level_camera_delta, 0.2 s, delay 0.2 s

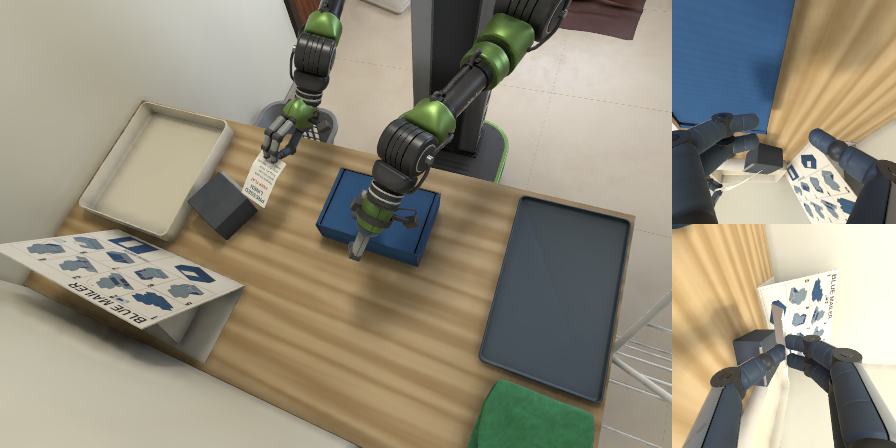R -285 731 494, -60 24 -76, -15 -97 -19, 0, tips 0 -5 143, 12 8 143, -12 8 143. L -106 754 306, -44 90 3, -24 -9 -97, 48, tips 0 33 130, 12 -32 130, -12 -32 131. Base. Camera 884, -17 90 39, 98 19 0

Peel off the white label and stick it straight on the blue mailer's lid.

R616500476500484500500t500509495i500495498m500494498 L500501501500500500501t500500500i500500500m500499500 B500500500
